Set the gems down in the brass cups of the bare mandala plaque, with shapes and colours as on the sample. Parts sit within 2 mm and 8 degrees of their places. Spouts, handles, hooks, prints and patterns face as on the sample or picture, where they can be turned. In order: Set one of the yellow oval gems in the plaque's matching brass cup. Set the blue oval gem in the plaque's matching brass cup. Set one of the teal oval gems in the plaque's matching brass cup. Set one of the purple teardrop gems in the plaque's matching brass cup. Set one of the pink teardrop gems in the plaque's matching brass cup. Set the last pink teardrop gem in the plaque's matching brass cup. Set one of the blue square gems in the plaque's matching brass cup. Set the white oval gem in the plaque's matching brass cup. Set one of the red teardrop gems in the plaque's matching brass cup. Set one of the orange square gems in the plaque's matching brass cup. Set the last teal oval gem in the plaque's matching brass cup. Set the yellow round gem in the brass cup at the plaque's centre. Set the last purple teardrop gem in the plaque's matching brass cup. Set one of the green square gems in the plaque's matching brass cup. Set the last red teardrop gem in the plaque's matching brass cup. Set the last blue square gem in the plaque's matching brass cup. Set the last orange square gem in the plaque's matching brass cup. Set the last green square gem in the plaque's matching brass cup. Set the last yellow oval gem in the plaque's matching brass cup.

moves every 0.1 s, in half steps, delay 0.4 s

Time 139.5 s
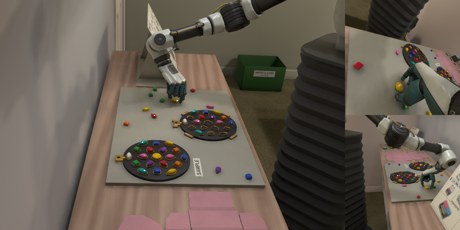C529 R514673590500600500574500433022t515521625i515573626m507543574r491540566l479539559e566592608

Rt500505500i501492500
Rt501502499i501495499
Rt500505498i501492497m500500499r499500499l500500499
Rm500500497r499500497l500500498
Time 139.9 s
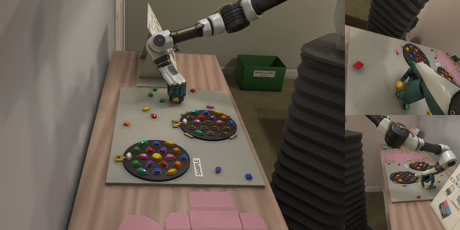C529 R514673590500600500574500433013t515527625i515568626m507543574r491540566l479539559e566593607

R502494500t500507499i501490498l500500497
R502486498m500500497r500500497
R505472493
R512460483500498502500i501493498m500500497r500501498l500501498
R532458456500492500500
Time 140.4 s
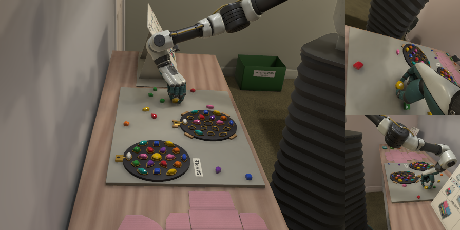C529 R514673590500600500574500433012t515528624i515567626m507544573r490540565l479539558e566593606

R557468423500486500500
R574480397500484500500
R577490389500482500500
R578494385498482498500
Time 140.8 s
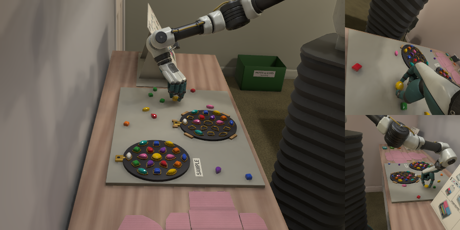C529 R515669588500600500574500433012t515528625i515565626m507544569r490540562l479540556e567590611

R576498387498482498500
R568500398498484500500
R558502415500486500500
R542506439500490500500
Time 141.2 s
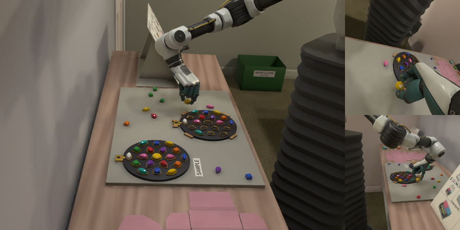C529 R527665571499600501581501441012t515528625i515565626m507544568r490541561l478540555e572591617

R525510461500494500500
R512512483500496500500
R505508495
hold
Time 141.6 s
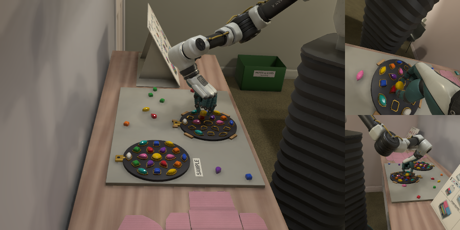C529 R540666551500600500587500451012t515528625i515565626m507544568r490541561l478540555e578604608

R500500500
hold
R502498498
hold
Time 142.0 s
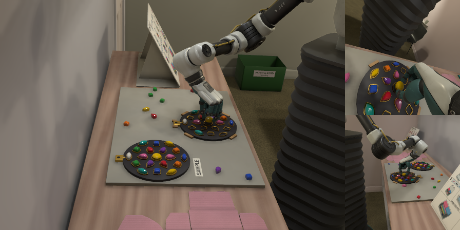C529 R544668546500600500589500454012t515528625i515565626m507544568r490541561l478540555e581609602

hold
hold
Rt502508498i501493499
hold
R500498500
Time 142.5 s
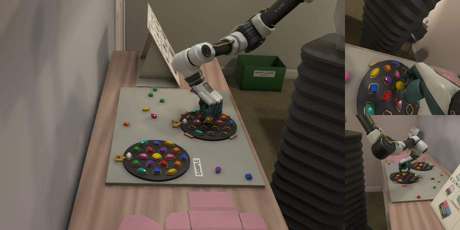C529 R543668546500600500589500454012t515528625i515565626m507544568r490541561l478540555e581609602

hold
hold
hold
R498502500
R498506500
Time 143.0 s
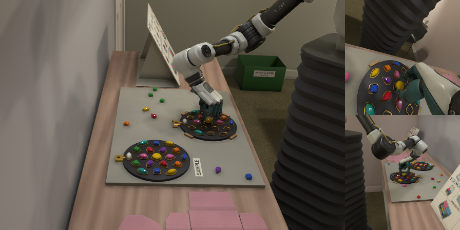C529 R543668546500600500589500454011t516528625i515566626m507543568r490541561l478540555e581609602

R498508498500498500500
R500508498
R502506498
Rt499507498
hold
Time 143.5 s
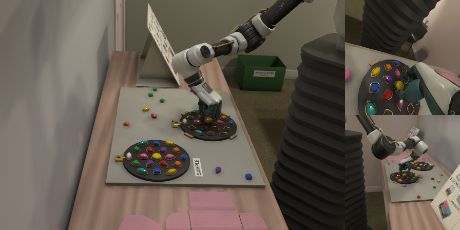C529 R543669546500600500589500453011t516528625i515566626m507543568r490541561l478540555e581609602

R500500500
hold
hold
Rt501505499i501494499
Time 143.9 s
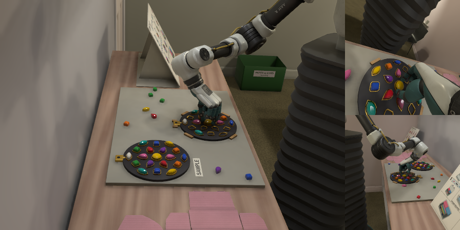C529 R543671546500600500589500454011t516528625i515566626m507543568r490541561l478540555e582610600

Rt500502500i500498500
Rt500499500i500501500
Rt500497500i500503500
Rt500495500i500505500
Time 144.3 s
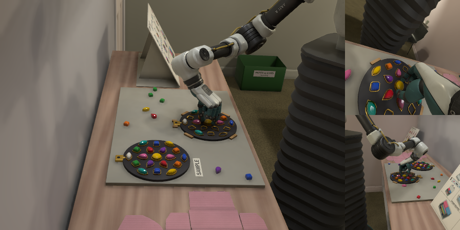C529 R543671546500600500589500454011t515528624i515566626m507543568r490541561l478540555e582610600

Rt500493499i500507499m500500502r500500502l500500502
Rt500496500m500501503r500499503l501499503
Rt500499500i500504499m499500505r500499504l501498503
R502496498m499500504r500500502l501499503
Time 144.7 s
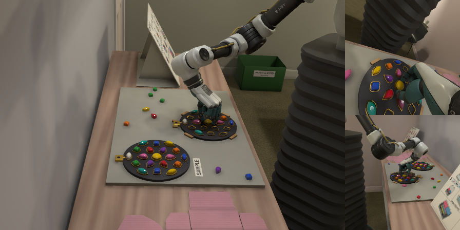C529 R543671546500600500589500454015t515526625i515568626m507543568r490541561l478540555e582610600

R502488498t500502500m500500504r500500502
R503480494t501505499i501495500m500500501r500501500l500501500
R501472476m500500497r500501498l500501498
R500470452500498500500t500502500i500496500m500500501r500500501l500500501
